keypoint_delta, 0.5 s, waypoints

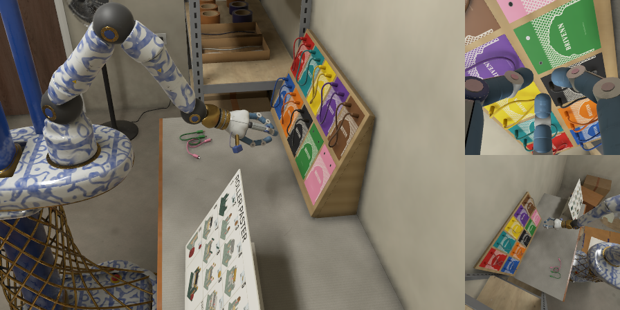R 109 755 1197, 89 42 20, -41 51 75, 22, tips 0 -19 146, 16 9 147, -16 10 146. Base. Camera 963, 0 57 82, 100 1 0

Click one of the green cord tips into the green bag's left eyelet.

R415496615441578561399572536t500500500i500500500m500500500 B500500500
